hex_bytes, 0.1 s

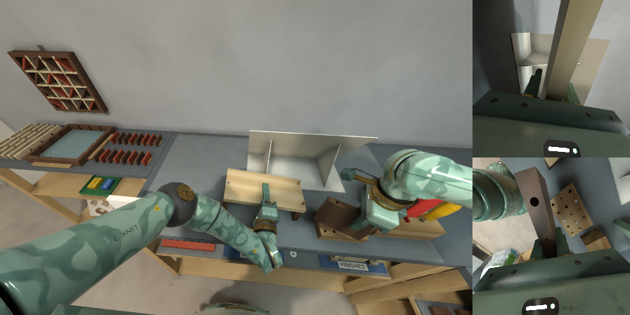R 321 447 195, -3 100 1, 48 1 88, 18. L 98 517 340, 8 0 100, 16 -99 -1, 36. Base. Head 5 46. Camera 626, 0 72 70, 100 0 0

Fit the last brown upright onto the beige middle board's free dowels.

7EF83F730824821959FFF800800800800800800AC6800800800800800
